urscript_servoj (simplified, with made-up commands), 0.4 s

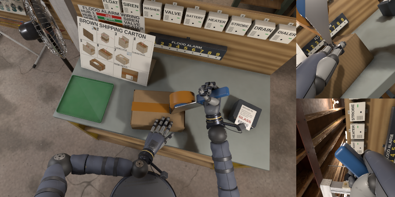R joints -7 27 9 115 0 8 157, 531 -319 352, 49 57 66, 83 -53 -16, 12, tips 15 8 124, 19 32 79, 6 39 65, -9 32 62, -16 23 84. L joints 46 11 -99 108 -16 -68 79, 392 -150 50, 34 -24 -91, -74 53 -42, 29, tips 56 -104 74, 27 -143 97, 4 -154 101, -18 -145 97, -40 -123 85. Torso joints 797. Base. Camera 233 -74 992, 37 -3 -93, -11 -99 -1
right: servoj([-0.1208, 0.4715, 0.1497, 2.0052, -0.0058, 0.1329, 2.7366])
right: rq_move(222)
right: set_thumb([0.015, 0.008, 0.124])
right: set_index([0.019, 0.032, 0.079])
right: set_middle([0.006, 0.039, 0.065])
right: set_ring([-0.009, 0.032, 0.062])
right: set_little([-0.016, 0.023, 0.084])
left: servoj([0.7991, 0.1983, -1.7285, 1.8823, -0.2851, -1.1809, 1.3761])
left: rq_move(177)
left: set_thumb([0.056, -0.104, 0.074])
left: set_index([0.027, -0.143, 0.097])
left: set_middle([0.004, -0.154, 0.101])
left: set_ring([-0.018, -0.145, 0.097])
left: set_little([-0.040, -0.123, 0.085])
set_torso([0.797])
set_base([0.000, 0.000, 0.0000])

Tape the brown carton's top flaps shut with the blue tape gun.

right: servoj([-0.1757, 0.5540, 0.2162, 1.9166, 0.1632, 0.2557, 2.7019])
right: rq_move(218)
right: set_index([0.019, 0.032, 0.080])
right: set_middle([0.005, 0.041, 0.059])
right: set_ring([-0.010, 0.035, 0.056])
right: set_little([-0.014, 0.023, 0.083])
left: servoj([0.8017, 0.1949, -1.7285, 1.8714, -0.2522, -1.1782, 1.3669])
left: rq_move(216)
left: set_index([0.027, -0.139, 0.102])
left: set_middle([0.006, -0.148, 0.108])
left: set_ring([-0.018, -0.143, 0.098])
